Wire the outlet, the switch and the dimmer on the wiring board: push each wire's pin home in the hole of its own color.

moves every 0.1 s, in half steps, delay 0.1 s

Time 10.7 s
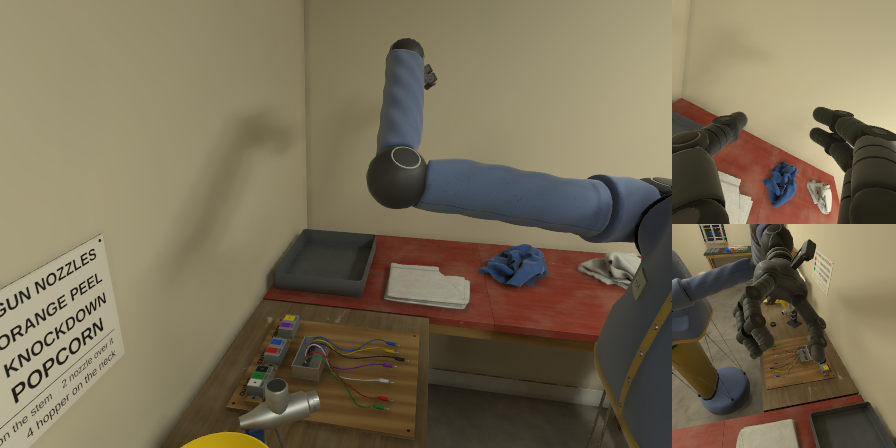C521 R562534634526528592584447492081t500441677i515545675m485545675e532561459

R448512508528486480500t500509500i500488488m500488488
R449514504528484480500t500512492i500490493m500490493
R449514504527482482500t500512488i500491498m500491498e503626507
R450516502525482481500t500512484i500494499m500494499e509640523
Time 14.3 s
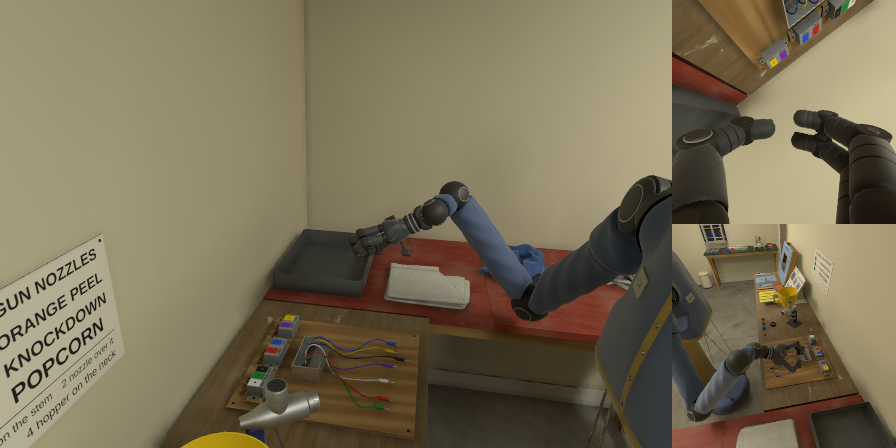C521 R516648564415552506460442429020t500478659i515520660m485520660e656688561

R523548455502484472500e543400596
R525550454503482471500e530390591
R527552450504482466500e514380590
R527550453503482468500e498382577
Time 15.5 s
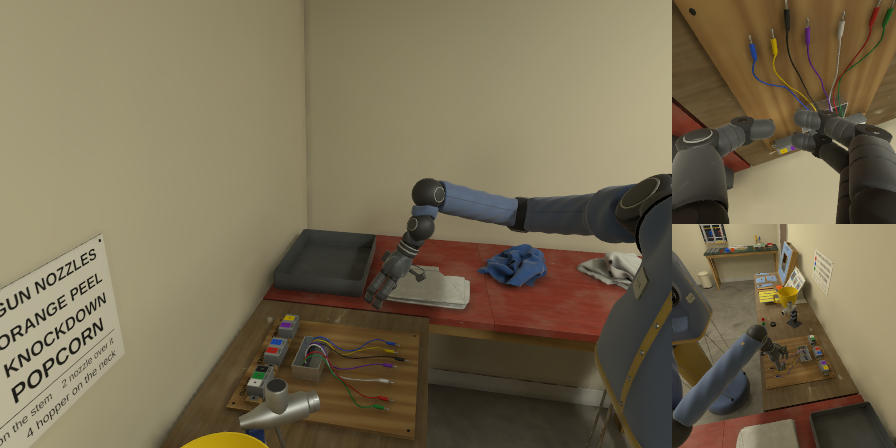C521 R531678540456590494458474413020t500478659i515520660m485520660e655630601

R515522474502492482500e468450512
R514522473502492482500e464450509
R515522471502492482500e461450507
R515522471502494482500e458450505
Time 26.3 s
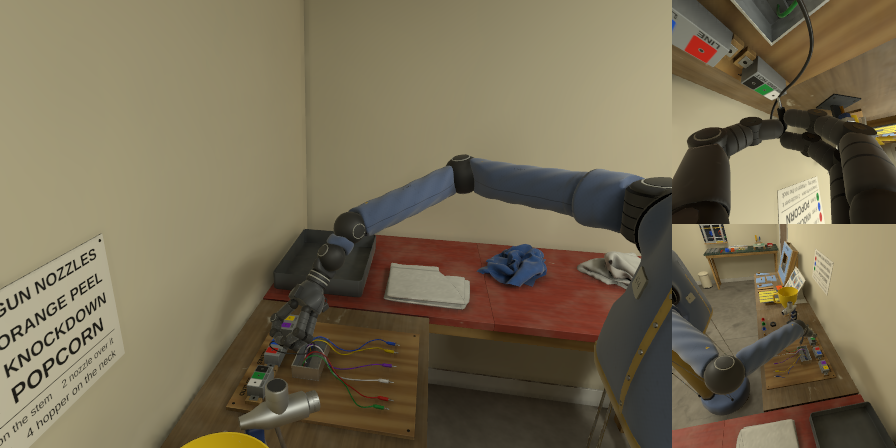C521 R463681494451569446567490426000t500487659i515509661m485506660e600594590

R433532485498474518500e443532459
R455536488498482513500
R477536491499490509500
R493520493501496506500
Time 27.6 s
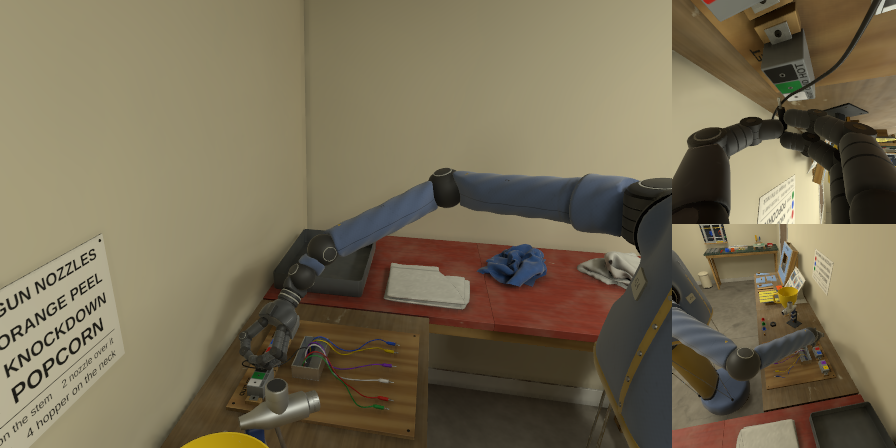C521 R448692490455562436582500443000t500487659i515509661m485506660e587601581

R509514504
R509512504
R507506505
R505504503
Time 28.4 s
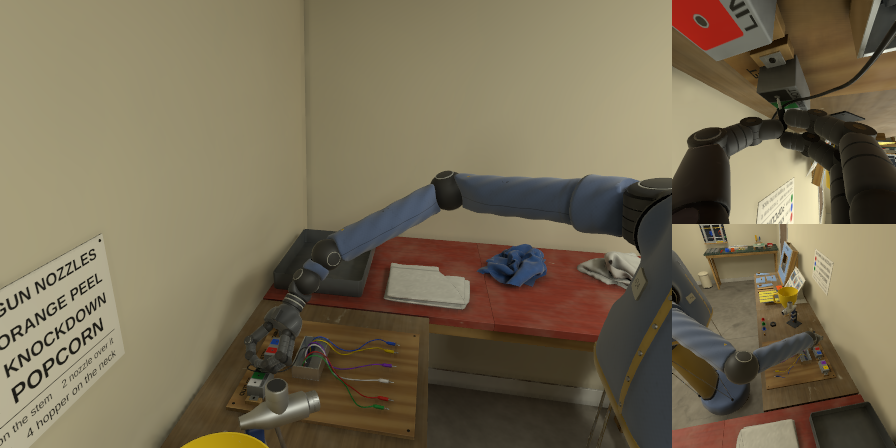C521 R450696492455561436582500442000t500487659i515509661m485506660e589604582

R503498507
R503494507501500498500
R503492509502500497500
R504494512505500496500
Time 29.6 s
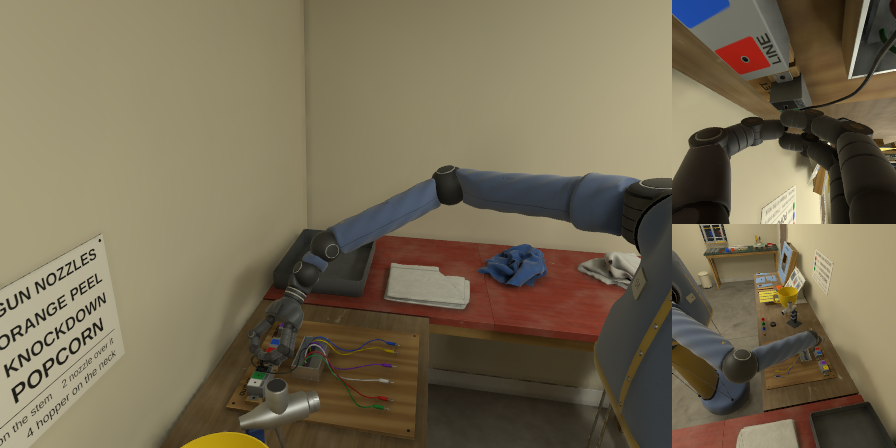C521 R452696499457566439582500442000t500489659i515505659m485505658e589600583

hold
hold
R502504497
R502510497
R503514495
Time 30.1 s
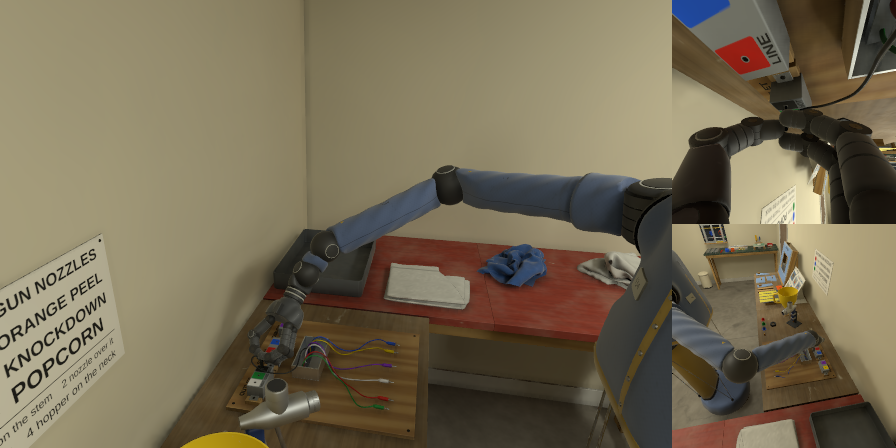C521 R452696499457567439582500443000t500489659i515504659m485504658e589600583

R506516495
R505518496
R503520495
R505518493
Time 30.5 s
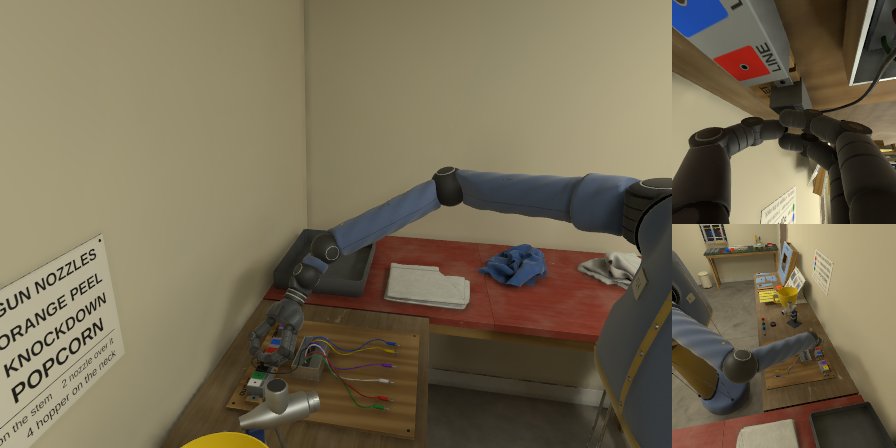C521 R452698499457566439582500443000t500489659i515504659m485504657e589601583

R505522493
hold
hold
R503506495
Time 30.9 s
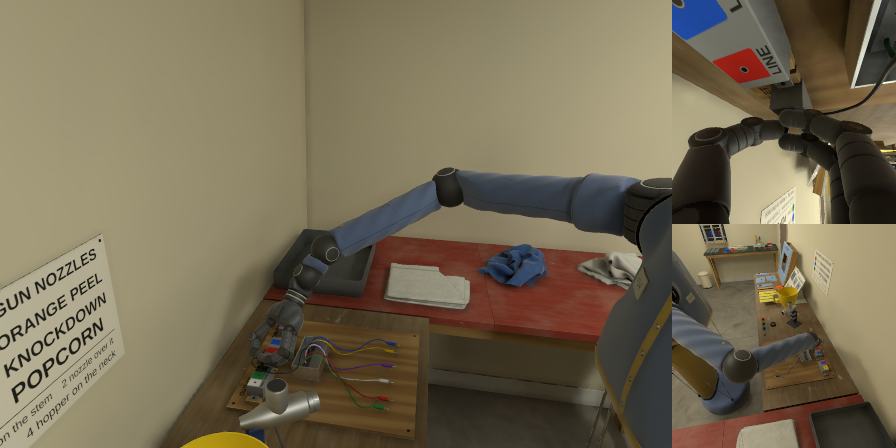C521 R452698499457566439582500443000t500489658i515504658m485504657e589602582

R503494495t500501499i500503501m500502503e498492499
R505488493t500494500i500511501m500510503
R505484496t500490501i500516502m500515503
R505466503501502498500t500490501m500515502
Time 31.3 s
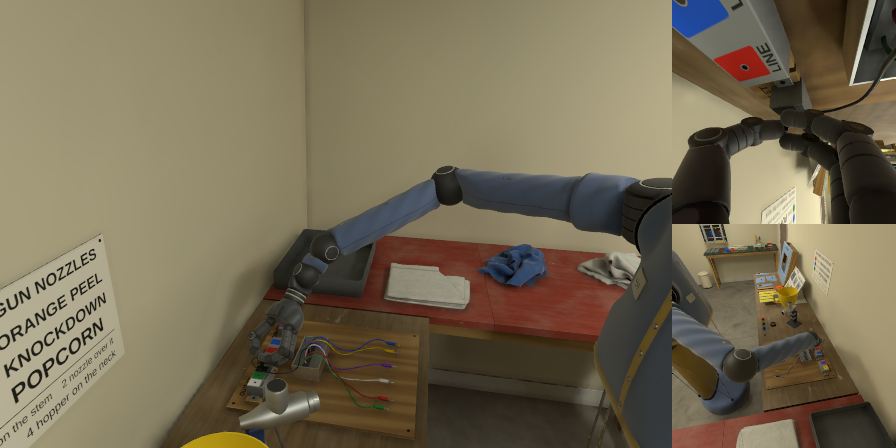C521 R452697499457567439582500442000t500488658i515507659m485507658e589600583

R509446511502506497500m500509501
R522444510503516492500i500503500m500503500
R537454503503522485500
R545460492505526482500
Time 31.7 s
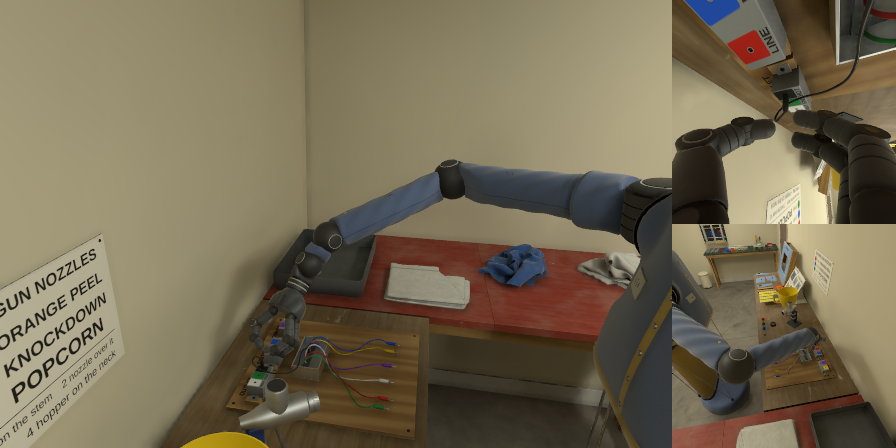C521 R454689502456569443578498437019t500478659i515520661m485520660e593595586

R551468482506528480500e512468511
R554474474508528478500
R557476474506528477500
R558480472506528477500
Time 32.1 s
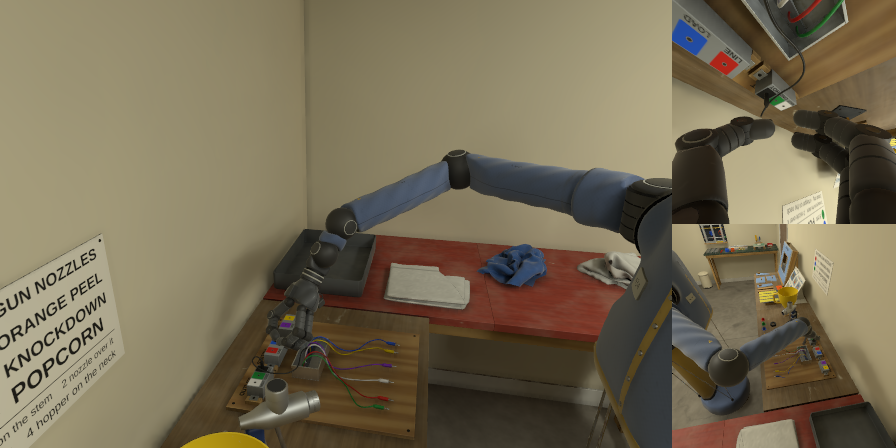C521 R465682499455577455562491422020t500478659i515520660m485520660e597588589

R559486470508528478500
R558488469508528478500
R559492468508528478500e474476485
R559496468506526477500
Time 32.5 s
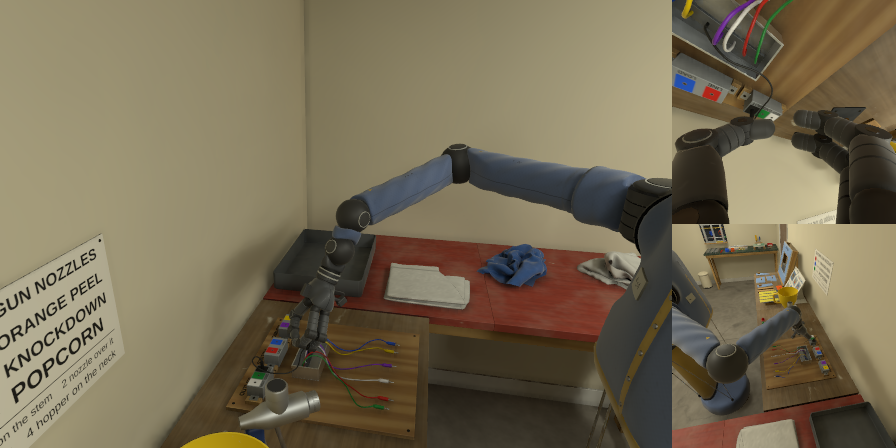C521 R478679494459586468542486410020t500478659i515520660m485520660e596584589

R559500468506526477500
R559508468507528476500
R556512468509530477500
R556518468508528478500
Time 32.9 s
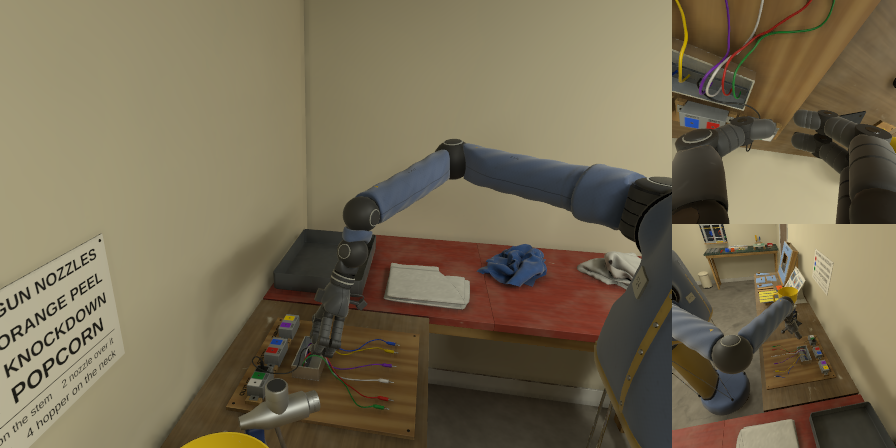C521 R491680488468592479520485403020t500478659i515520660m485520660e590580585

R556522468506528477500
R558530469507528476500
R556534468509528477500
R558540469508528478500
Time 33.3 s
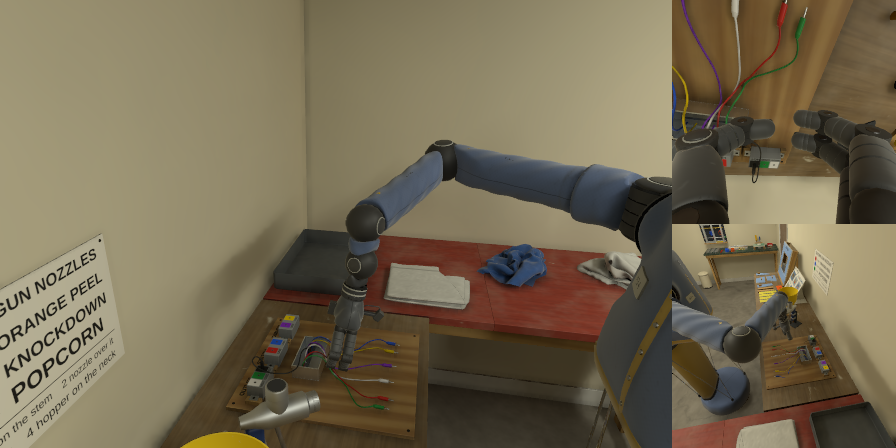C521 R501684483478597488499488401020t500478659i515520660m485520660e581580578

R558544472508528478500
R559548475506526480500
R554546479504522483500
R546538486504516488500
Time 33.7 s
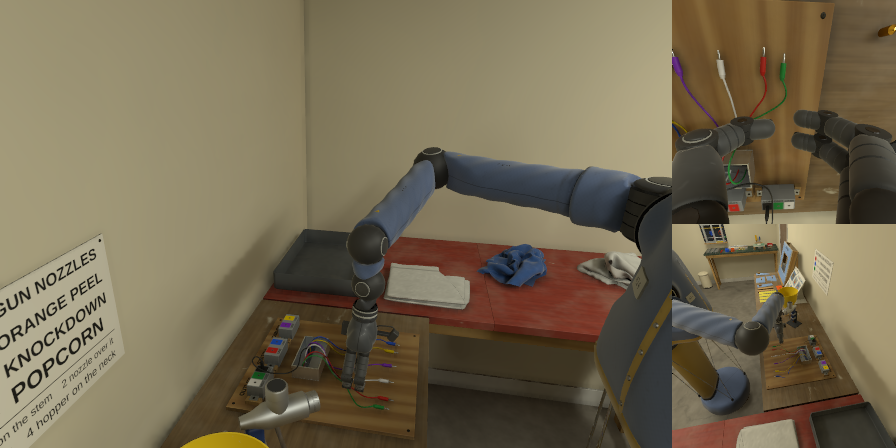C521 R516695478493600498474496404020t500478659i515520660m485520660e573585570

R535526492504510491500
R518514495502506494500
R505504496
hold
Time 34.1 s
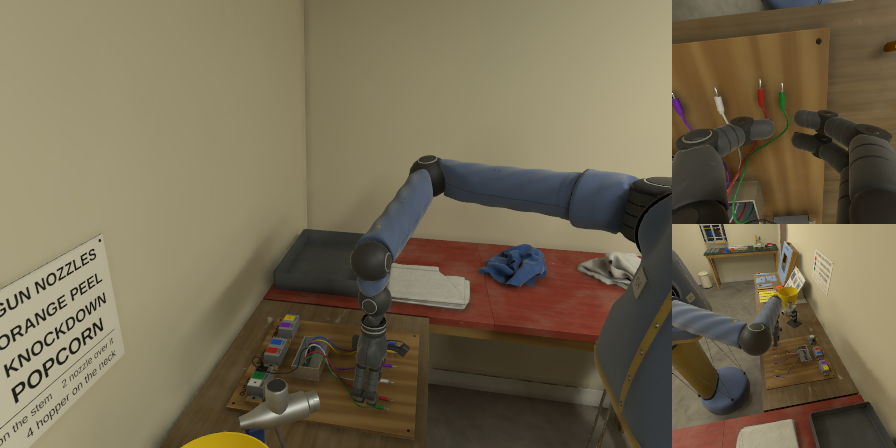C521 R523702476500600500465500406020t500478659i515520660m485520660e570589568

hold
hold
R502500497500490500500e497482498
R505506496500480500500e493468495
R508512496500474500500e488460492
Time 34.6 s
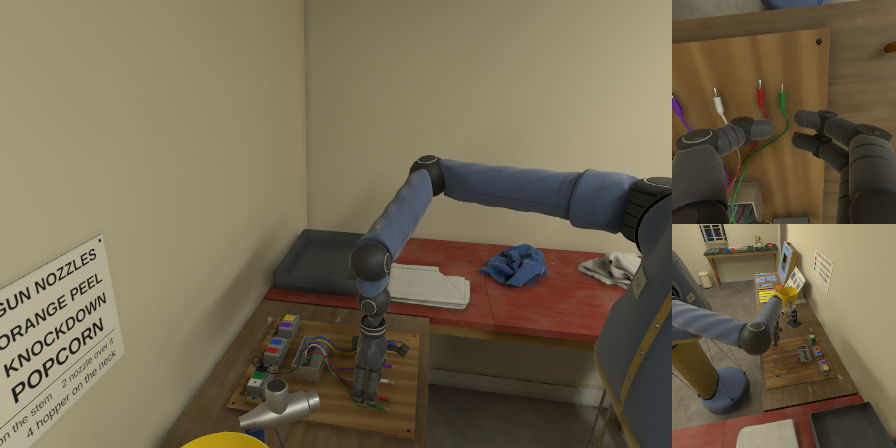C521 R523703476500600500468500405020t500478659i515520660m485520660e570588567

R508516496499470502500e493460493
R508520496499466502500e494482491
R511526495500468500500
R508528496500480500500
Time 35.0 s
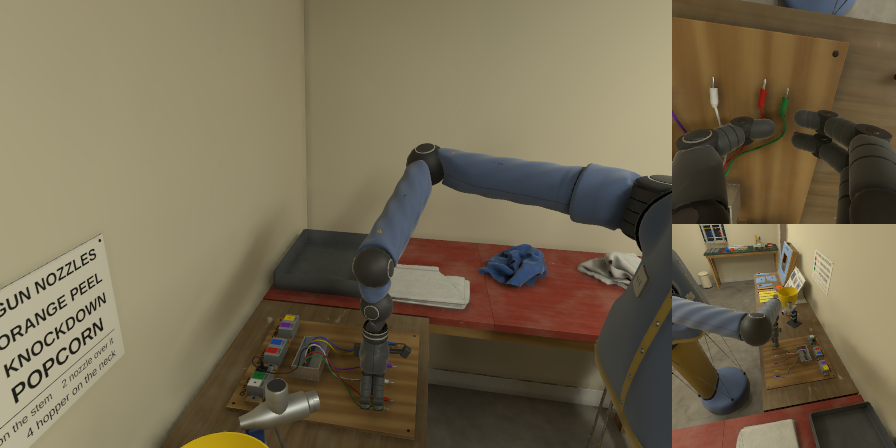C521 R524706475500600500486500401020t500478659i515520660m485520660e567580565

R504526498
R504522498
R502512497
R502504497
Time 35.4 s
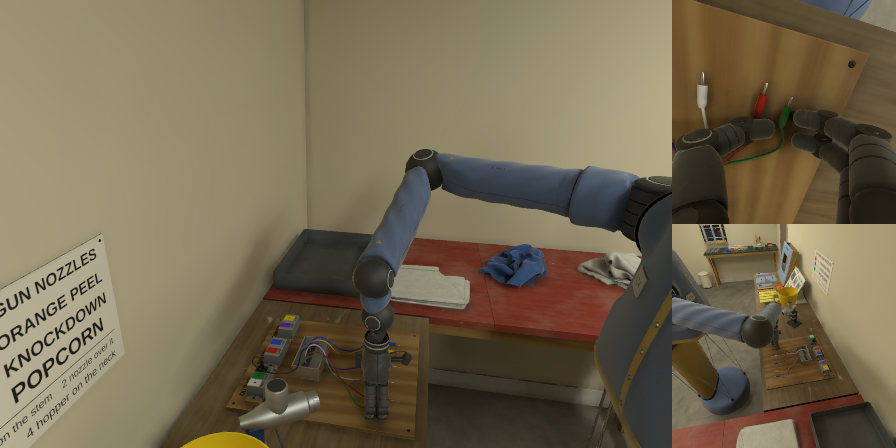C521 R525713475500600500498500400020t500478659i515520660m485520660e567584564

hold
hold
hold
hold
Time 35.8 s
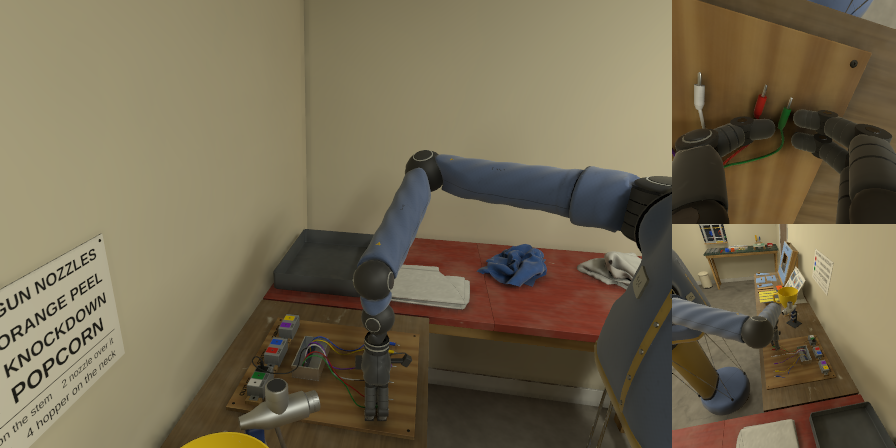C521 R525713475500600500498500400020t500478659i515520660m485520660e567585564

hold
R501498498t500507500i500495500m500495500
hold
Ri500495500m500495500
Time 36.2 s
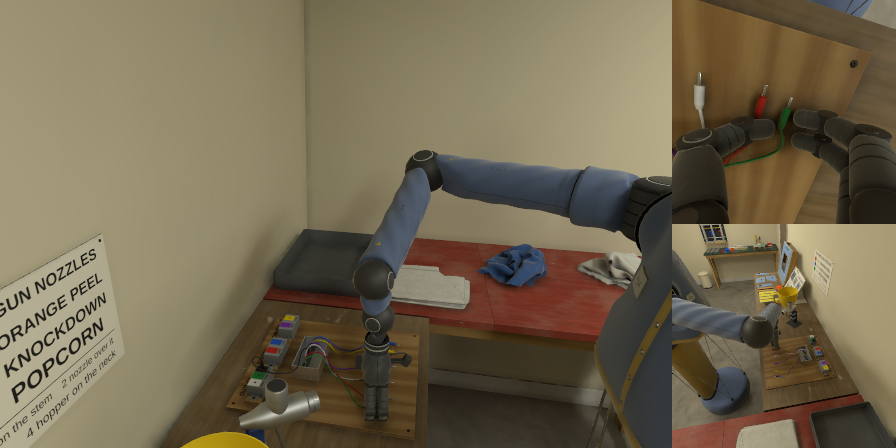C521 R525713475500600500498500400018t500479659i515519660m485519660e567584564

R502498497t500504500i500495500m500495500
Ri500495500m500495500
Rt500503500i500495500m500495500
Rt500498500i500500499m500495500
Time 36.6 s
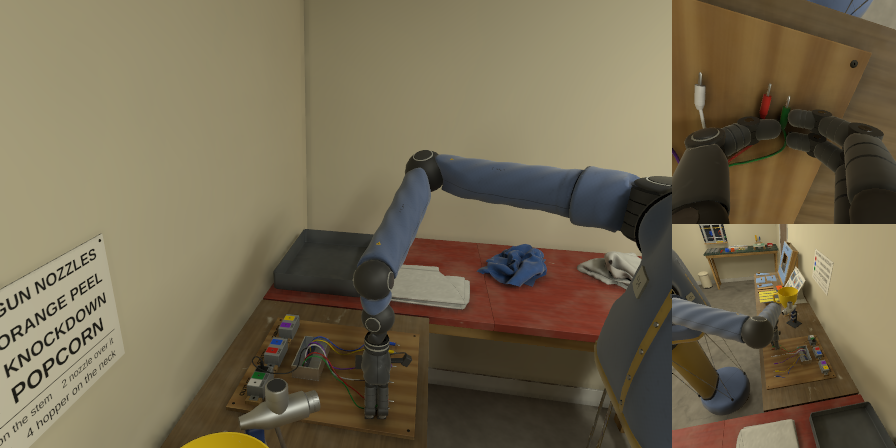C521 R525713475500600500498500400005t500485659i515513661m485513660e567584564

Ri500501499m500495499
Rm500494499
R501498498m500494500
Rm500495500
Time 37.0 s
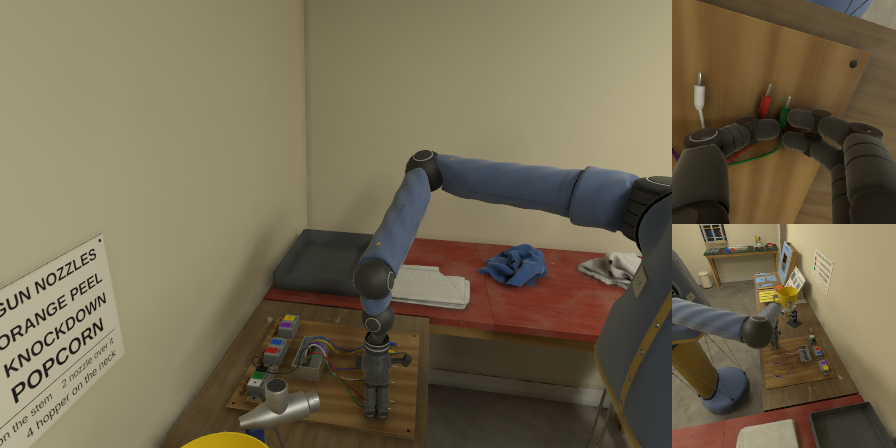C521 R525713475500600500498500400005t500484659i515513660m485508660e567585564

Rt500502499i500499500m500500499
Rt500505498i500497499m500499498
hold
hold
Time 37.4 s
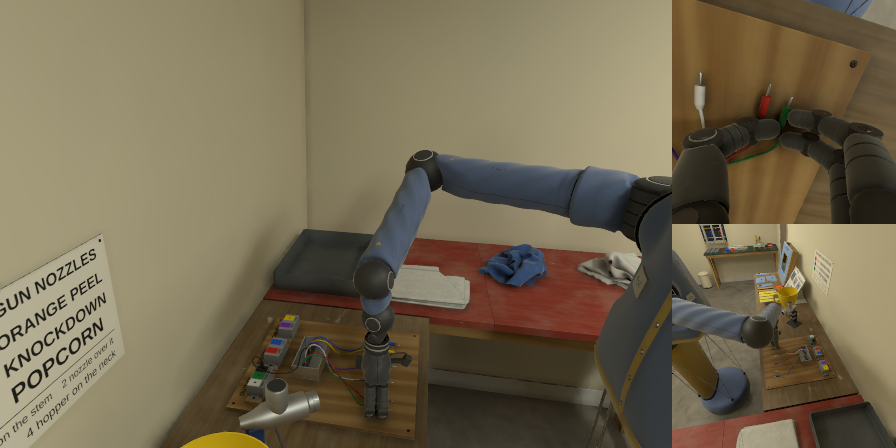C521 R525713475500600500498500400003t500484658i515513660m485506660e567584565

hold
Ri500497499
hold
hold
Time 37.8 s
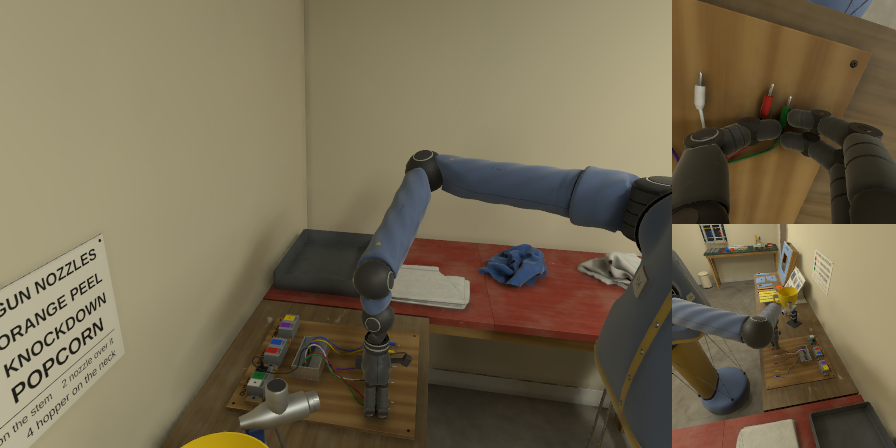C521 R525713475500600500498500400002t500485658i515513660m485506660e567584565

hold
hold
Rm500497499
R501494498
